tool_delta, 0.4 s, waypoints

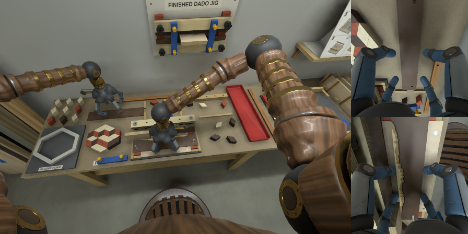R -58 764 339, 0 100 0, -62 0 -78, 102, tips 0 -61 179, 60 0 179, 0 61 179, -61 0 179. L -395 734 562, 0 100 0, -79 0 62, 102, tips 0 61 179, 61 0 179, 0 -61 179, -61 0 179. Base. Camera 783, 0 83 55, 100 0 0

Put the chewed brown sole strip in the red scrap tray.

R500500500500500500488t500508500i492500500m500492500r509500500 L499500499500500500501t500500500i500500500m500501500r500500500 B500500500
